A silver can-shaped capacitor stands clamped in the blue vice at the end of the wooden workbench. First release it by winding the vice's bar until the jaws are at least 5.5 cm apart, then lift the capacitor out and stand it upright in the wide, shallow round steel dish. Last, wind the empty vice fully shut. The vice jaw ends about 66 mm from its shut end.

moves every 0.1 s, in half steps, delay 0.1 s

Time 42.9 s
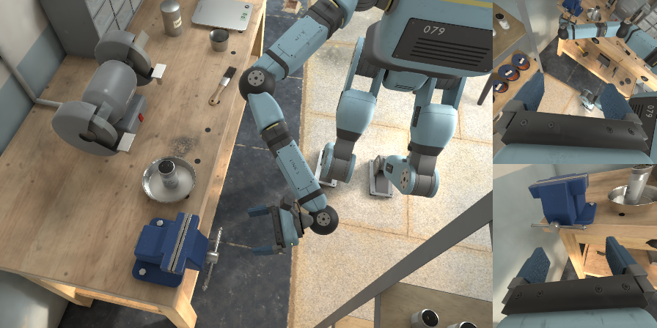C559 R508731336403522490489500599094e512696428 L651640372420559489477488597094e760682368

hold
hold
hold
hold
hold
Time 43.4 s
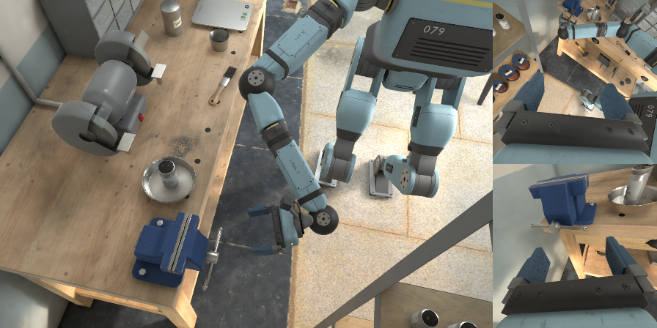C559 R508731336403522490489500599094e512696428 L651640372420559489477488597094e760682368

hold
hold
hold
hold
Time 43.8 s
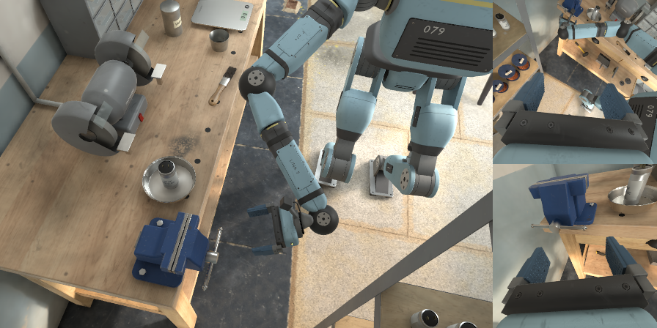C559 R508731336403522490489500599094e512696428 L651640372420559489477488597094e760682368

hold
hold
hold
hold
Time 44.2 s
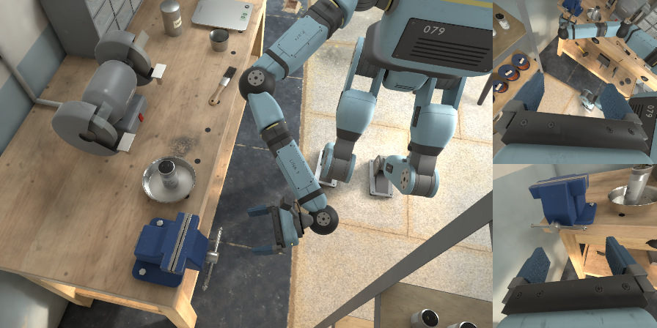C559 R508731336403522490489500599094e512696428 L651640372420559489477488597094e760682368

done
